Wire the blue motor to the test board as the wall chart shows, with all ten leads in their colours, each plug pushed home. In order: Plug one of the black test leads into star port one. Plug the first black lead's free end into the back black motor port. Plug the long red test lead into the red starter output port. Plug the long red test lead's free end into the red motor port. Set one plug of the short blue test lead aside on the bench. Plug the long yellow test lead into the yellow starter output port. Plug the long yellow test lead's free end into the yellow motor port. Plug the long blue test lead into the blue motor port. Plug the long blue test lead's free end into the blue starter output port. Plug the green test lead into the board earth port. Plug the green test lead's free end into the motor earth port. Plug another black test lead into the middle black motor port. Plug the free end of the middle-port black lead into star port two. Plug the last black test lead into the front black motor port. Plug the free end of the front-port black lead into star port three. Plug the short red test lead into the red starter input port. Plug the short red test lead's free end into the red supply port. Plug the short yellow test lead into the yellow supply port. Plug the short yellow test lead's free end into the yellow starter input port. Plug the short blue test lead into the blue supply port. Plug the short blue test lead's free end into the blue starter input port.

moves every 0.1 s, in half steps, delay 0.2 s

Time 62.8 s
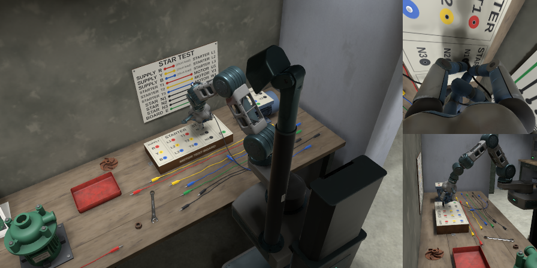C541 R481782596504590542508457590000t500479657i511500652m500477598r494500651e513677526

R500514500
R501518498
R501524498
R501528498
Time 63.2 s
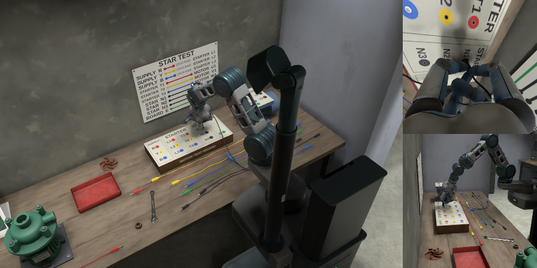C541 R480782596503590543508457590000t500479657i511500651m500477598r495500650e513677526

R501532498
R500536500
R499532502
R500536500
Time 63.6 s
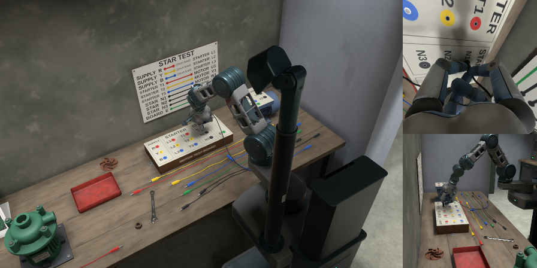C541 R481784596503590543509456590000t500479657i510500651m500477598r494500650e512678527

R500538500
hold
hold
R500530500
R500524500
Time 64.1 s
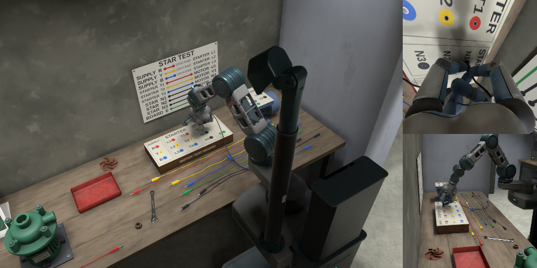C541 R481784596503590544509456589000t500479657i510500650m500477598r494500649e512678527

R500518500
R500512500
R500512500
hold
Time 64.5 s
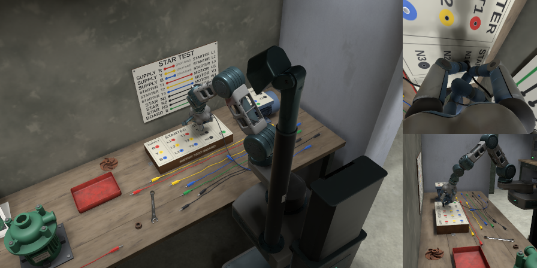C541 R481784596503590543508457590000t500479657i510500650m500477598r494500649e512678527

hold
Rt500486500i507500499r492500501
Rr493500500
Ri507500499r493500500
Ri507500499r492500501
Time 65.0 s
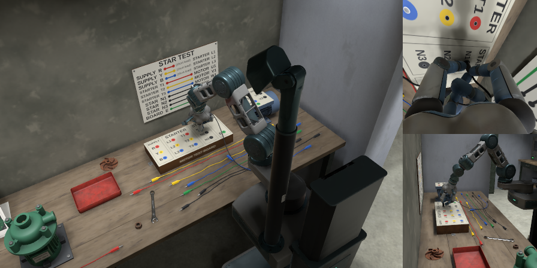C541 R481784596503590543508457590000t500472657i513500650m500477598r492500649e512678527

Ri509500501r489500503
Ri504500504r491500505
Ri495500502r499500503
Ri493500501r503500502
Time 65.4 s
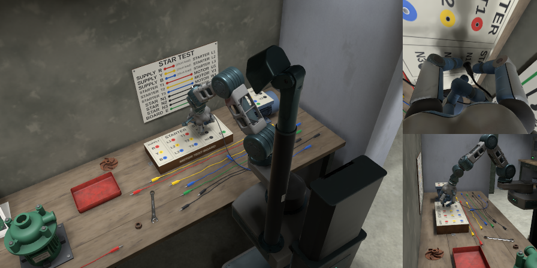C541 R481785596504590542508457590000t500466657i522500650m500477599r481500651e512679527

Ri494500501r503500502
Ri498500502r501500502
Ri500500503r499500503
Ri501500503
